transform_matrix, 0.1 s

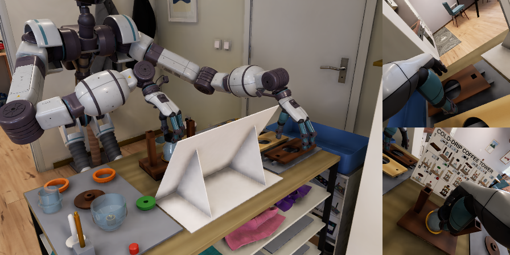R 678 42 127, 3 2 -100, 100 -1 3, 48, tips 21 24 153, 30 93 155, 5 92 154. L 948 435 71, 0 0 -100, -100 0 0, 106, tips 21 5 153, 34 -121 155, 9 -121 155. Base. Camera 1548 -568 588, -72 58 -38, 64 77 -3
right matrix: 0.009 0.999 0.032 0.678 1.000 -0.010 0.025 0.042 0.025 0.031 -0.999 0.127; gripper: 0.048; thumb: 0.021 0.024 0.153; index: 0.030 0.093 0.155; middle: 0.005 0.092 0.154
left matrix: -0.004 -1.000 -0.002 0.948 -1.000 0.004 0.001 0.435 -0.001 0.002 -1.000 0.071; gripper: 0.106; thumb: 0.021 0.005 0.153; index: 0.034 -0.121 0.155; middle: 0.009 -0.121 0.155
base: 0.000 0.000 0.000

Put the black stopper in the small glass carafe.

right matrix: 0.009 1.000 0.029 0.678 1.000 -0.010 0.024 0.042 0.024 0.029 -0.999 0.119; gripper: 0.033; thumb: 0.023 0.042 0.150; index: 0.029 0.079 0.153; middle: 0.006 0.086 0.153
